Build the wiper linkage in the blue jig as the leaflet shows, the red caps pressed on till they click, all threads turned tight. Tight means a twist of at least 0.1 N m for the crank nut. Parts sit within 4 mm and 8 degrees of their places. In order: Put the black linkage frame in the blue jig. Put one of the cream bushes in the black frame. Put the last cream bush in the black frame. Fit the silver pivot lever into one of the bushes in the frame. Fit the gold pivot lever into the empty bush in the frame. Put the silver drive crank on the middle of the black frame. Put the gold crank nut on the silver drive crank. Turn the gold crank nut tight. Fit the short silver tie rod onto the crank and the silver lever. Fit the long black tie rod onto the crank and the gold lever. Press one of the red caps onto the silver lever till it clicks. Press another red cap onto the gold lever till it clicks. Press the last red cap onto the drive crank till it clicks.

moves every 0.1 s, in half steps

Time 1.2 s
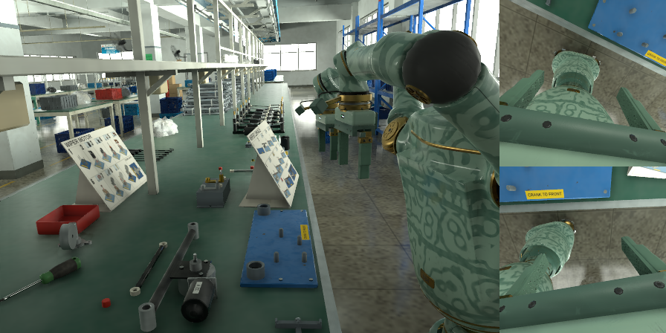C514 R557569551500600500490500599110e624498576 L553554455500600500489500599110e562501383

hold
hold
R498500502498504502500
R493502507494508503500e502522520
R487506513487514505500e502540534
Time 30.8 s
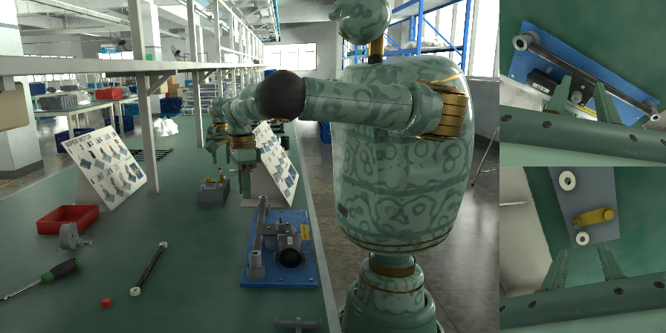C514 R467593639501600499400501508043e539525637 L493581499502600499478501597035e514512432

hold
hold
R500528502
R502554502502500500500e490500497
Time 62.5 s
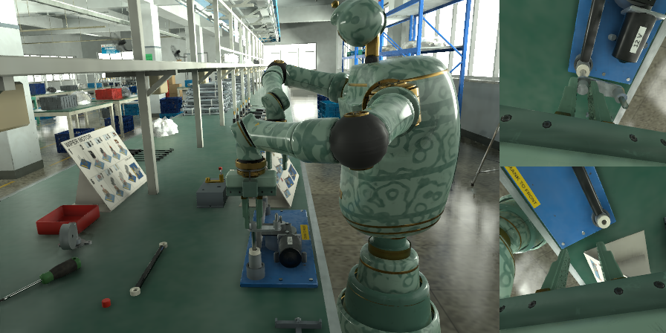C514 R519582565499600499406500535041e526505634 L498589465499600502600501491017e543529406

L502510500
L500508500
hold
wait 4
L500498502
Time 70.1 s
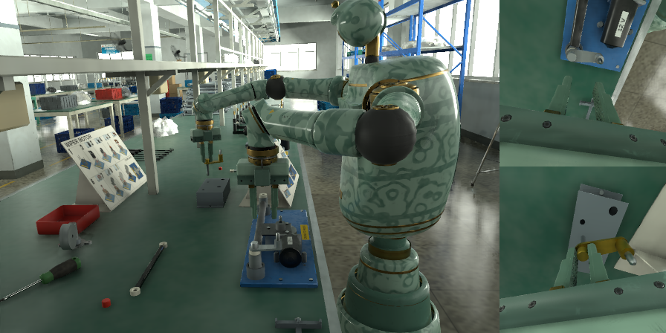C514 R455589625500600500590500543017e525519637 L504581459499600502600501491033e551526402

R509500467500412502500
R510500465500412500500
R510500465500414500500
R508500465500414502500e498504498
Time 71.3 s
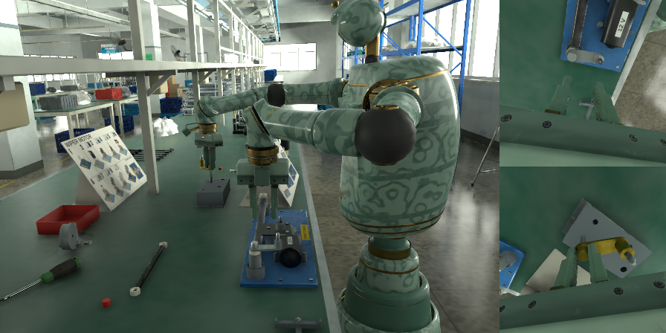C514 R460590603500600499426501568017e525526636 L504581459499600502600501491033e551526402

R510500465502412502500e493506489
R508500465500410502500
R507500467500412502500
R510500465500412502500
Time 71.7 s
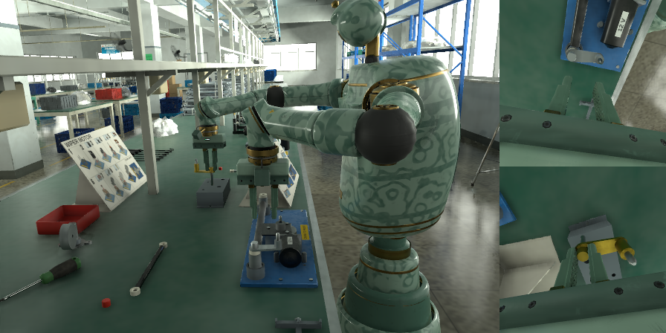C514 R461590595500600499400500508017e524528634 L504581459499600502600501491033e551526402

R510498465500412502500
R509500467500412502500
R507500467500412502500
R508500465500412502500
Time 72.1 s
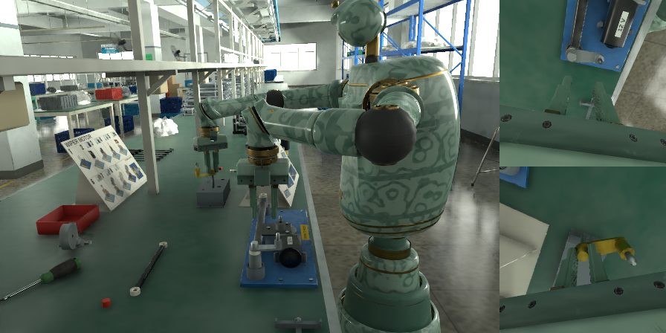C514 R463590588501600499416500446017e522532631 L504581459499600502600501491033e551526402

R508500465500412502500
R510500465500412502500e492508483
R510500465500412502500
R507500467500412502500
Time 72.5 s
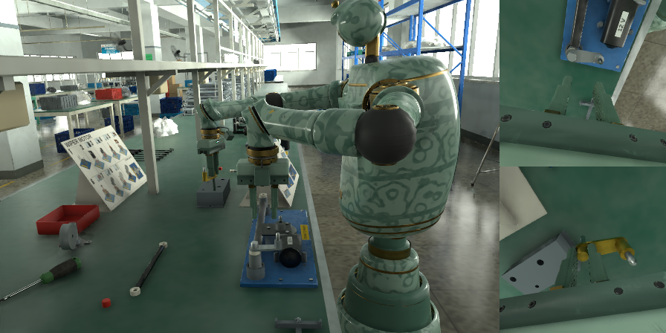C514 R465590580501600500466500406017e521534627 L504581459499600502600501491033e551526402

R507500467500412502500
R507500467500412502500
R508500465500412502500
R510500465498412502500
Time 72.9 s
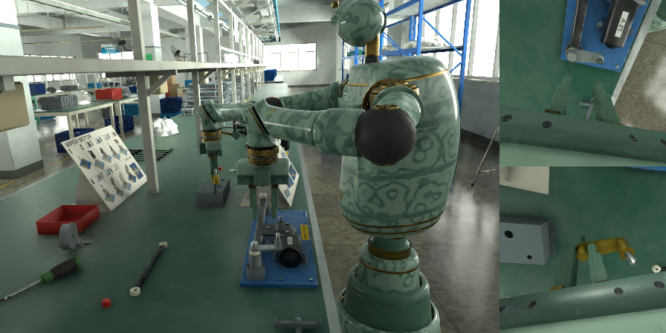C514 R466591573501600500530500405017e520538623 L504581459499600502600501491033e551526402

R507500467498418502500
R506500481500448500500
R503498492500480500500
hold
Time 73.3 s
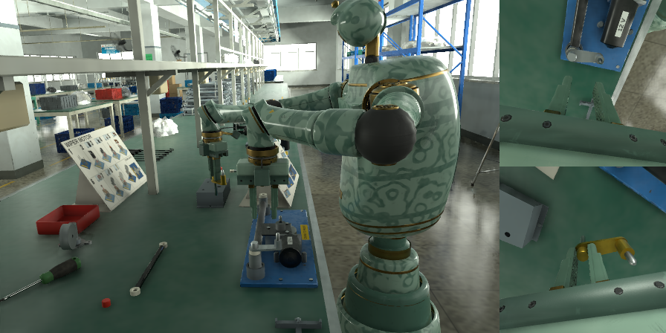C514 R467591569501600500559500419017e519540620 L504581459499600502600501491033e551526402

hold
hold
Re498480504
Re493464505
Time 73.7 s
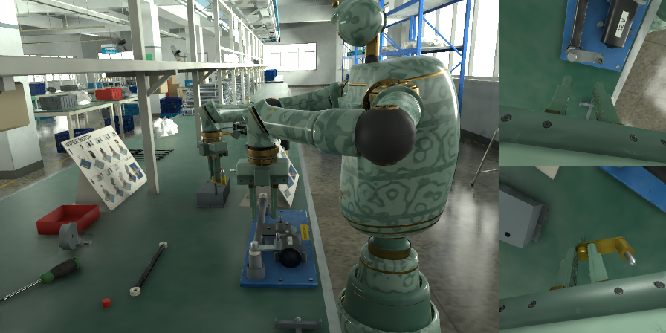C514 R467591569501600500558500419017e519539620 L504581459499600502600501491033e551526402

R502498500e495458508
Re495458506
hold
hold
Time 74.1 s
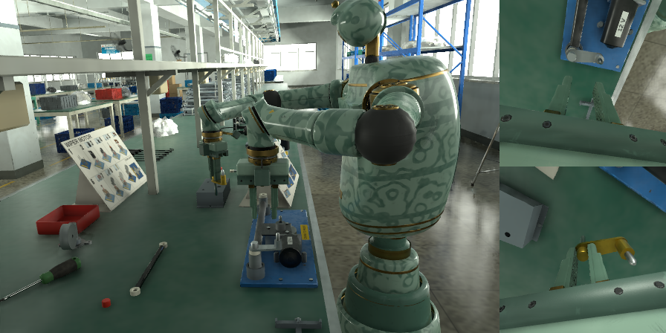C514 R467591569500600500558500419017e518531621 L504581459499600502600501491033e551526402

hold
R551486497500468500500
R603476493500434500500
R628472491500420500500
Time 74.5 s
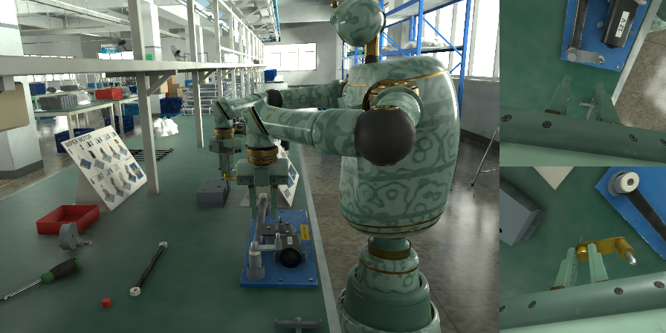C514 R480588568500600500580500440017e520531628 L504581459499600502600501491033e551526402

R628480491500420500500e525494549
R626496491500420498500
R617510492500426498500
R575510496500452498500
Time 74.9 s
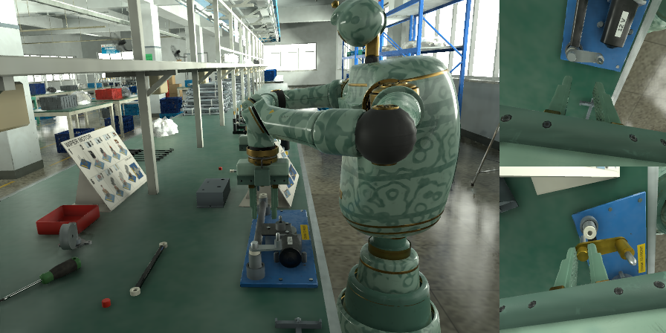C514 R505587566499600500599501490017e525532636 L504581459499600502600501491033e551526402

R528502499
hold
hold
hold
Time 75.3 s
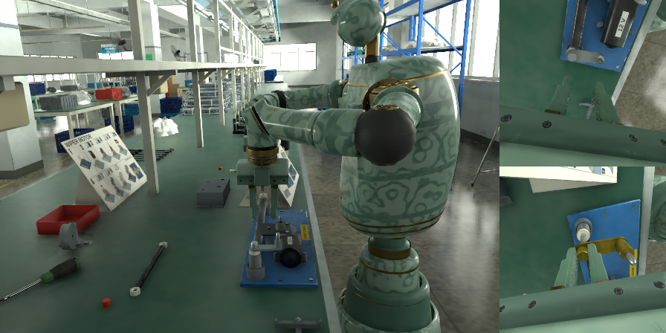C514 R506587566500600500600500493017e526533637 L504581459499600502600501491033e551526402

hold
R504506500498500502500
R504512500496502504500
R504514500
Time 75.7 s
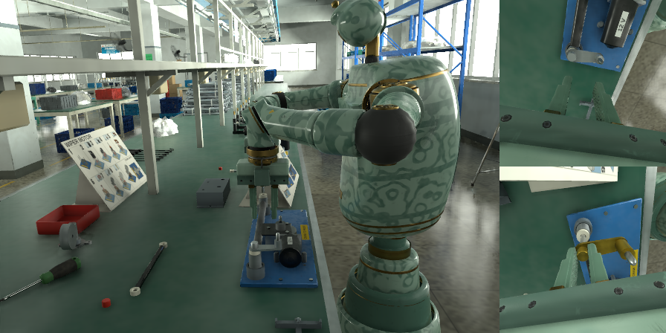C514 R507589566499600498600501492017e527534638 L504581459499600502600501491033e551526402

R502512500
R502512498498500500500
R500510500
R502506500
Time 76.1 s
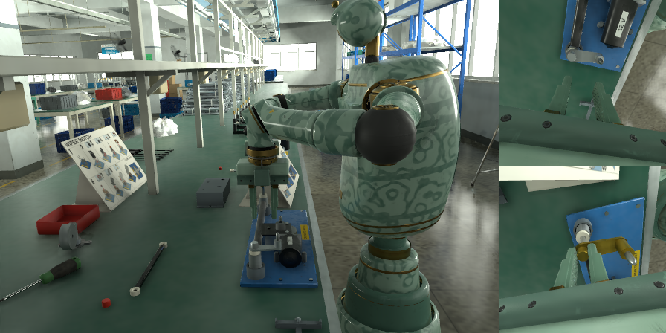C514 R507592566499600497600501492017e527537638 L504581459499600502600501491033e551526402

R502502500
hold
hold
R500512500
R500526500
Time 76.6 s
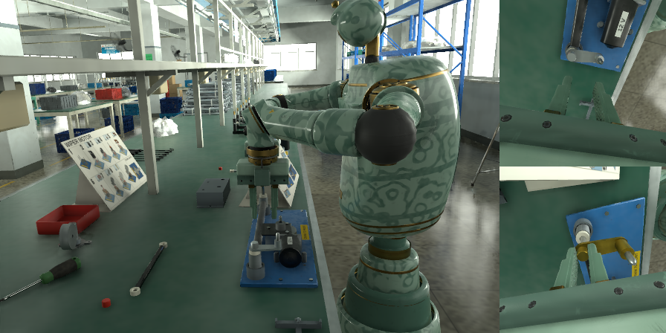C514 R507593566499600497600501492017e528538638 L504581459499600502600501491033e551526402

R500532500
R502530500
R502530500
R500528500
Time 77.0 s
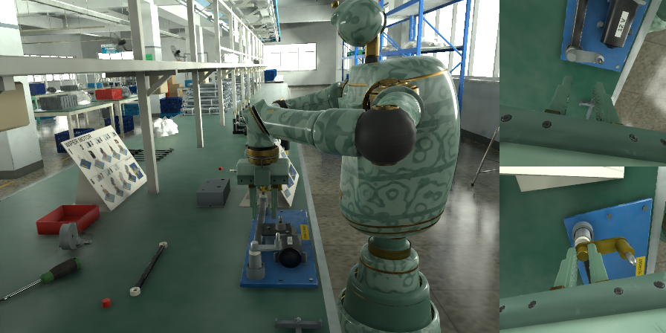C514 R507600566499600497600501492017e529543638 L504581459499600502600501491033e551526402

R500522502
R502514500
hold
hold
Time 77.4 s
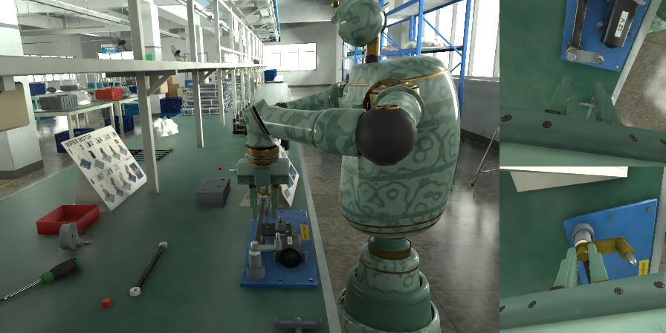C514 R507603566499600497600501492017e529545638 L505581459499600502600501491033e551526402

hold
R502506500502500500516
hold
R502504500
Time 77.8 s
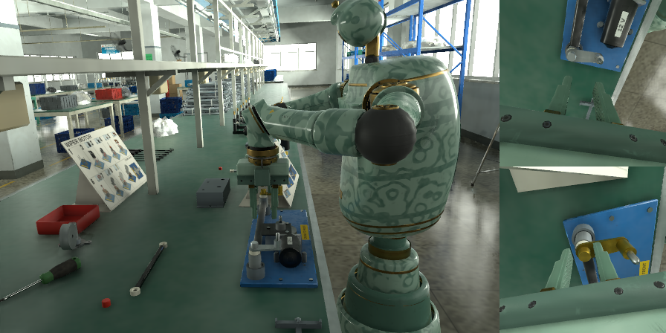C514 R507603566499600498600501493033e529545637 L504581459499600502600501491033e551526402

hold
R504482502500504500500
R505446507500508500500
R510412521500524500513
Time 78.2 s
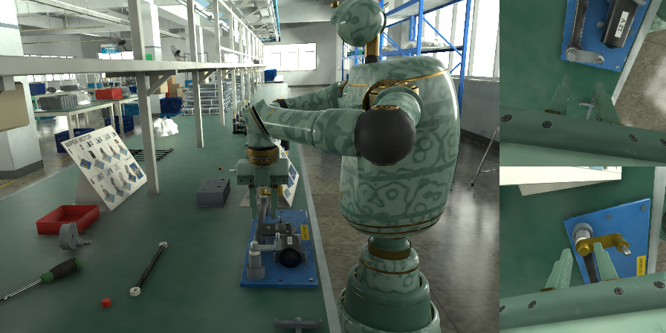C514 R507596567498600498599501488033e528541638 L504581459499600502600501491033e551526402

R522396542500548500500
R530396561500568500500
R535402572500576498500
R541426585500576498500
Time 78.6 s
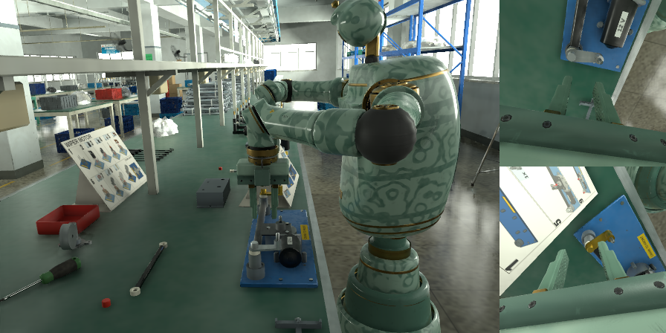C514 R513575581497600498582501443046e535523649 L504581459499600502600501491033e551526402

R548458599500576498500
R541482585500560498500
R524494545500530498500
hold
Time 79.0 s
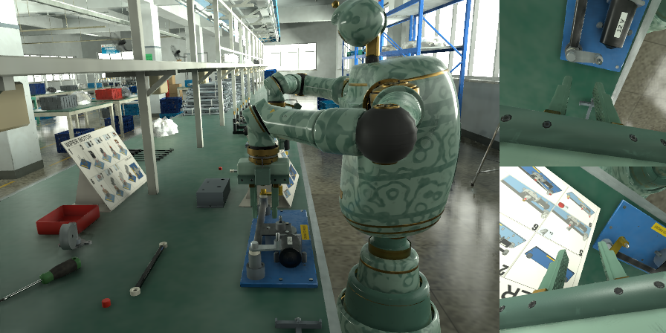C514 R520571594497600498558501419046e551518662 L505581459499600502600501491033e551526402

hold
hold
hold
hold
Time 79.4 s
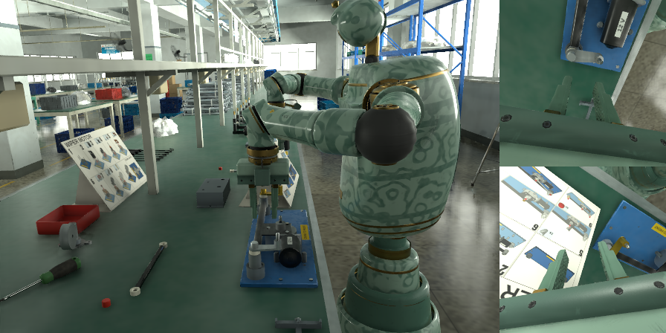C514 R519571594497600499558501419046e551518662 L505581459499600502600501491033e551526402

Re502476498
Re504456496
Re504452496
Re507452493
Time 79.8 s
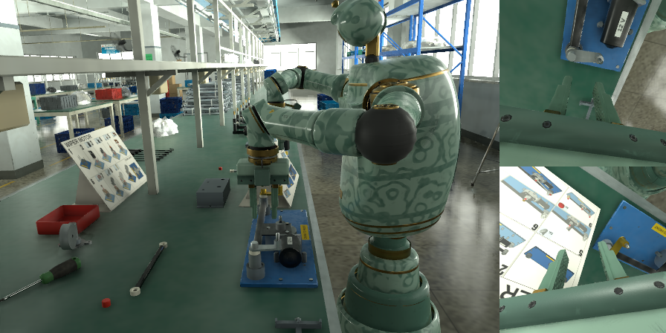C514 R519571594497600499558501419046e552511661 L505581459499600502600501491033e551526402

R500498498e505450490 Le500496500
Re505448488
Re506444484
R502500500e507454489
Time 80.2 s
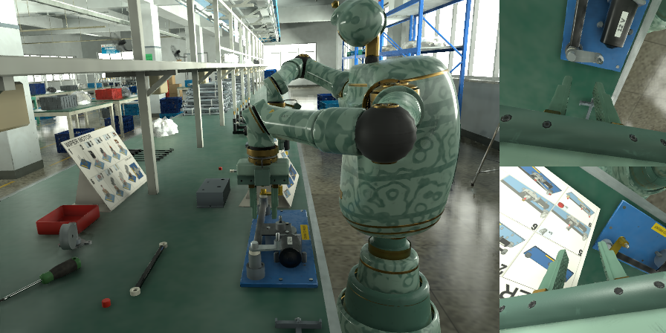C514 R519571594497600500558501419046e553500659 L505581459499600502600501491033e551526402

Re503476492
hold
hold
R511504529500536500500
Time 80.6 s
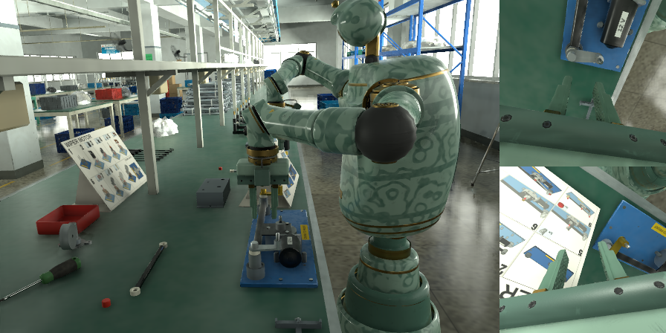C514 R519571595497600500556501417046e553497658 L504581459499600502600501491033e551525402

R520506558500574498500e556526540
R523508573500588498500e569550551
R523510573500588498500e570558545
R523510573500590498500e573560538
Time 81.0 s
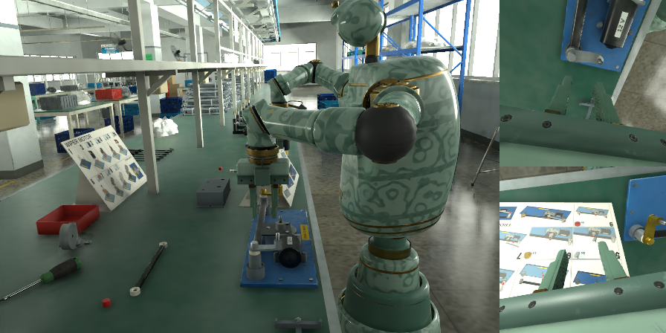C514 R524573610498600500496500400046e566506667 L504581459499600502600501491033e551526402

R523508571500590498500e575560532
R523508573502590498500
R523508573502588498500
R523508573500590498500
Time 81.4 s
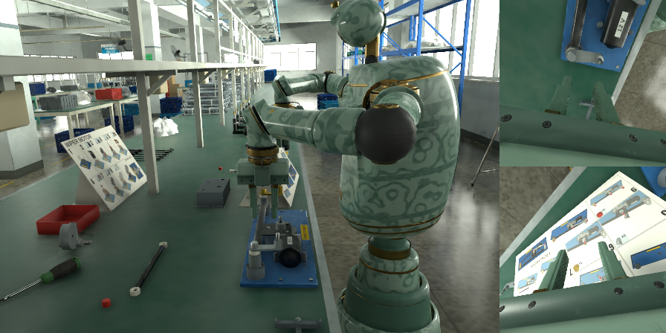C514 R529575625499600501436500423046e582518672 L504581459499600502600501491033e551526402

R523510573500590498500
R523510573500590498500
R523508573500590498500
R523508573500590498500
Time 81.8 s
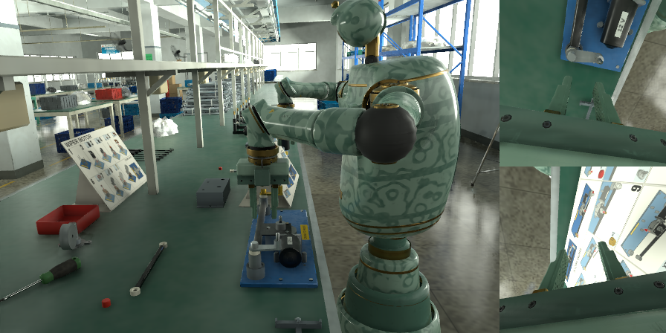C514 R533577641500600501402500479046e597528673 L504581459499600502600501491033e551526402

R522508575500588496500
R522508575500590496500
R522508575500590498500
R523508573500590498500e539516490
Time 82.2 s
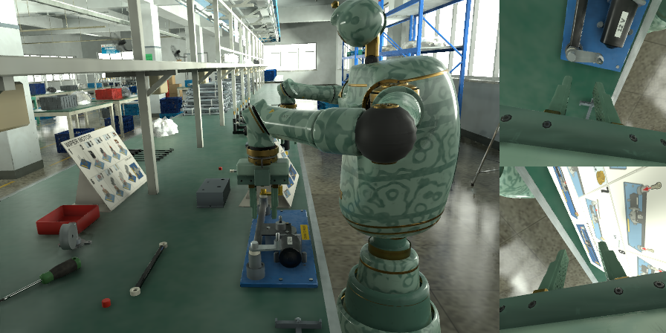C514 R538579656501600500410501543046e607533671 L504581459499600502600501491033e551526402

R523508573500590498500e535516490
R523510573500588498500e527510491
R523510573502588498500e529508491
R523508571500588498500e523506492
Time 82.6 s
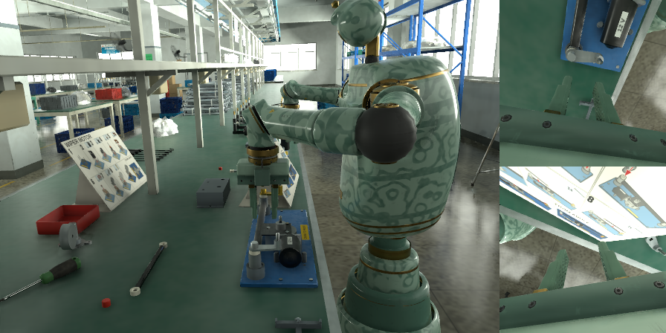C514 R543581672501600499455501589046e614536669 L504581459499600502600501491033e551526402

R521506571500588500500e519500494
R519510570500588500500e510496497
R517512570500588498500e506496499
R513514568500588498500e498494502
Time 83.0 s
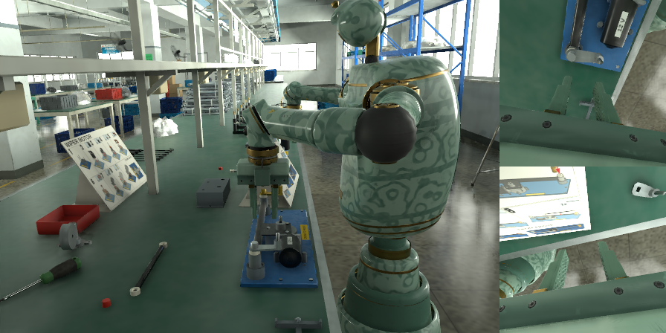C514 R547583687501600499519501598046e616535668 L504581459499600502600501491033e551526402

R509516565500588498500e494492503
R504522563500588500500e489490505
R498526560500588500500e483490506
R494530558500588498500e473490509
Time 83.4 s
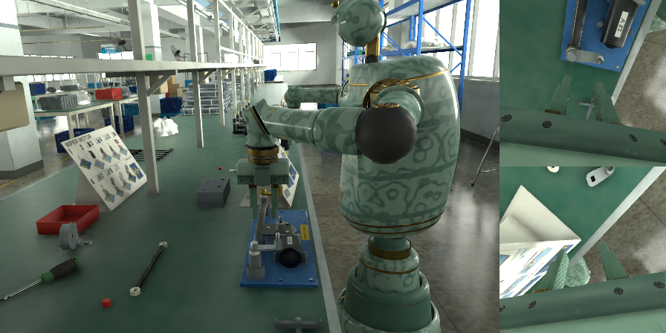C514 R547588700500600498575501566046e614533669 L505581459499600502600501491033e551525402

R488532557500588498500e467488511
R479538552500588500500
R473544549500588500500
R469546547500588498500
